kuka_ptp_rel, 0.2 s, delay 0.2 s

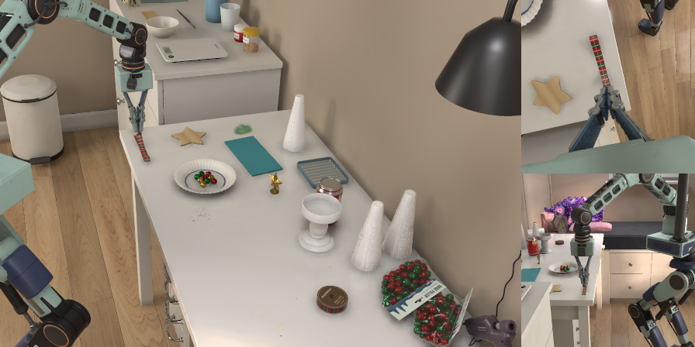R joints -91 55 -10 70 6 58 127, 89 609 59, 4 -4 -100, -71 -71 0, 1. Torso joints 268. Camera 1040 -737 995, -31 77 -56, 91 41 6

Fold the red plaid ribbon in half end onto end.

PTP_REL {A1 -0.97, A2 3.04, A3 -0.34, A4 -4.90, A5 -0.67, A6 3.07, A7 1.19}
GRIP(0.2)
